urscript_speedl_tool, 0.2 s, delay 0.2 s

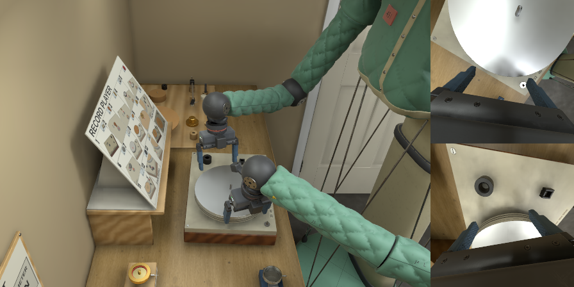R 41 850 973, 7 98 -20, 94 0 33, 110. L 121 848 746, -6 98 20, 94 -1 33, 110. Base. Camera 1790, 2 62 79, 100 -4 0

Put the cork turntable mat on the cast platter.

speedl(in_tool([-0.035, -0.005, -0.214, 0.00, 0.00, 0.00]), a=5) # right
rq_move(0) # right
speedl(in_tool([0.059, -0.002, -0.229, 0.03, 0.01, -0.16]), a=5) # left
rq_move(0) # left
set_base([0.000, 0.000, 0.00])
